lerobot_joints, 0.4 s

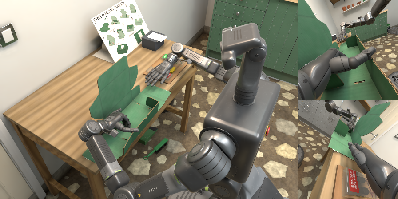R joints 39 45 -18 70 103 -88 -78, 495 -314 833, 6 34 -94, 17 92 34, 30, tips 55 104 74, 27 144 96, 5 153 102, -18 145 98, -40 122 85. L joints 42 24 -28 85 95 -84 -44, 455 64 859, -26 -41 -87, -19 91 -37, 14, tips 108 -30 72, 21 -57 126, 4 -61 125, -12 -66 121, -39 -120 89. Torso joints 255. Base. Camera -45 657 1767, 39 -61 -69, -85 -53 0
{"right_j1.pos": 39.2, "right_j2.pos": 44.8, "right_j3.pos": -17.6, "right_j4.pos": 69.7, "right_j5.pos": 103.3, "right_j6.pos": -88.3, "right_j7.pos": -78.3, "right_grip.pos": 31, "right_thumb_x.pos": 55.2, "right_thumb_y.pos": 103.8, "right_thumb_z.pos": 74.4, "right_index_x.pos": 26.8, "right_index_y.pos": 144.1, "right_index_z.pos": 96.1, "right_middle_x.pos": 4.7, "right_middle_y.pos": 153.5, "right_middle_z.pos": 102.0, "right_ring_x.pos": -17.8, "right_ring_y.pos": 145.2, "right_ring_z.pos": 97.6, "right_little_x.pos": -40.1, "right_little_y.pos": 122.5, "right_little_z.pos": 85.4, "left_j1.pos": 41.7, "left_j2.pos": 24.1, "left_j3.pos": -27.6, "left_j4.pos": 84.6, "left_j5.pos": 94.5, "left_j6.pos": -84.2, "left_j7.pos": -44.3, "left_grip.pos": 15, "left_thumb_x.pos": 108.4, "left_thumb_y.pos": -29.7, "left_thumb_z.pos": 71.6, "left_index_x.pos": 20.7, "left_index_y.pos": -57.2, "left_index_z.pos": 125.6, "left_middle_x.pos": 3.6, "left_middle_y.pos": -60.5, "left_middle_z.pos": 125.1, "left_ring_x.pos": -12.5, "left_ring_y.pos": -65.5, "left_ring_z.pos": 121.4, "left_little_x.pos": -38.8, "left_little_y.pos": -120.1, "left_little_z.pos": 88.7, "t1.pos": 255.3, "forward.pos": 0.0, "left.pos": 0.0, "turn_left.pos": 0.0}

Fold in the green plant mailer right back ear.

{"right_j1.pos": 49.6, "right_j2.pos": 35.0, "right_j3.pos": -23.0, "right_j4.pos": 57.0, "right_j5.pos": 96.7, "right_j6.pos": -87.0, "right_j7.pos": -80.5, "right_grip.pos": 31, "right_thumb_x.pos": 55.6, "right_thumb_y.pos": 104.2, "right_thumb_z.pos": 74.0, "right_index_x.pos": 26.8, "right_index_y.pos": 143.3, "right_index_z.pos": 97.0, "right_middle_x.pos": 4.7, "right_middle_y.pos": 153.6, "right_middle_z.pos": 101.9, "right_ring_x.pos": -17.8, "right_ring_y.pos": 145.1, "right_ring_z.pos": 97.6, "right_little_x.pos": -40.0, "right_little_y.pos": 122.9, "right_little_z.pos": 84.7, "left_j1.pos": 41.2, "left_j2.pos": 23.5, "left_j3.pos": -27.4, "left_j4.pos": 82.4, "left_j5.pos": 95.4, "left_j6.pos": -84.4, "left_j7.pos": -45.6, "left_grip.pos": 16, "left_thumb_x.pos": 105.1, "left_thumb_y.pos": -28.9, "left_thumb_z.pos": 78.0, "left_index_x.pos": 20.7, "left_index_y.pos": -57.1, "left_index_z.pos": 125.6, "left_middle_x.pos": 3.7, "left_middle_y.pos": -60.7, "left_middle_z.pos": 125.2, "left_ring_x.pos": -12.4, "left_ring_y.pos": -65.9, "left_ring_z.pos": 121.9, "left_little_x.pos": -39.0, "left_little_y.pos": -119.8, "left_little_z.pos": 88.8, "t1.pos": 254.7, "forward.pos": 0.1, "left.pos": 0.1, "turn_left.pos": 0.0}
